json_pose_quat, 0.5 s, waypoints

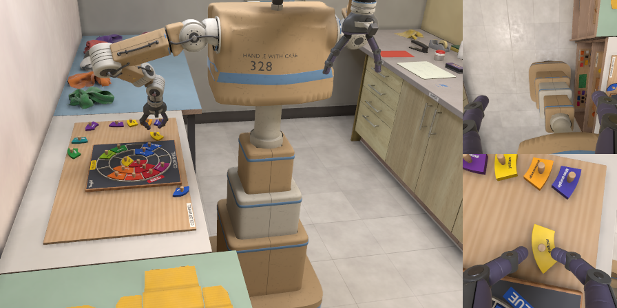R -234 -418 65, -42 -6 -90, -15 99 1, 28, tips 0 -23 145, 0 22 147. L 394 109 508, 0 0 -100, 0 -100 0, 126, tips 0 75 146, 0 -74 147. Base. Camera 1491 -443 897, -85 18 -49, 19 98 3
{"right": {"position": [-0.234, -0.418, 0.065], "rotation": [0.218, 0.074, -0.973, 0.012], "gripper": 0.028, "thumb": [0.000, -0.023, 0.145], "index": [0.000, 0.022, 0.147]}, "left": {"position": [0.394, 0.109, 0.508], "rotation": [0.001, 1.000, 0.000, -0.001], "gripper": 0.126, "thumb": [0.000, 0.075, 0.146], "index": [0.000, -0.074, 0.147]}, "base": [0.000, 0.000, 0.000]}

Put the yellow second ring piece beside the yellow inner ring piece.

{"right": {"position": [-0.241, -0.415, 0.057], "rotation": [0.215, 0.090, -0.972, 0.021]}}
